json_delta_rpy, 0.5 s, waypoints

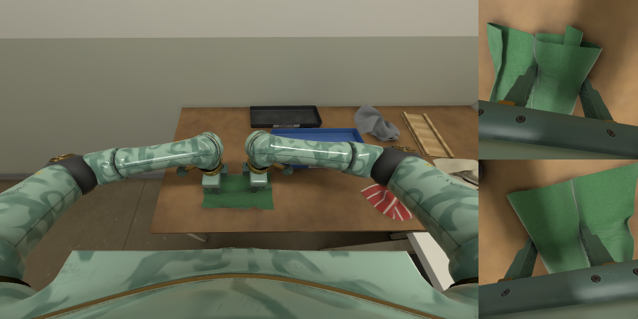R 378 -51 17, 2 4 -100, -100 0 -2, 60. L 372 76 16, 2 -5 -100, 100 -1 2, 59. Base. Head 0 58. Camera 140 0 546, 53 0 -85, 0 -100 0

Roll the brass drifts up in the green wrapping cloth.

{"right": {"position": {"x": -2.0, "y": 0.0, "z": -1.3}, "grip": 0.60}, "left": {"position": {"x": -2.6, "y": 0.0, "z": -0.4}, "grip": 0.60}, "base": {"forward": 0.0, "left": 0.1, "turn_left": 0.0}, "head": {"pan": 0.1, "tilt": 0.0}}
